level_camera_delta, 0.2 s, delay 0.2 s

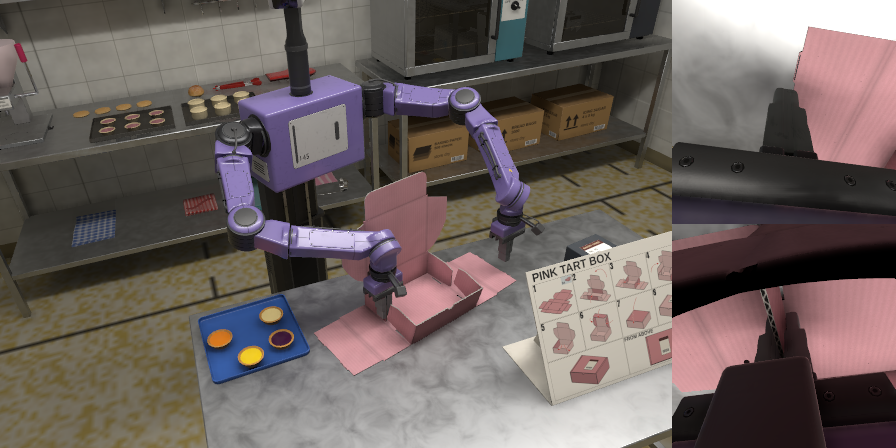R 63 963 1072, 0 100 0, 81 0 58, 6. L 431 948 1268, -1 100 0, -83 0 -56, 0. Base. Camera 1838, -4 54 84, 100 7 0

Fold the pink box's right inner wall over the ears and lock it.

R499513498499500500494 L505525501500500500500 B500500500
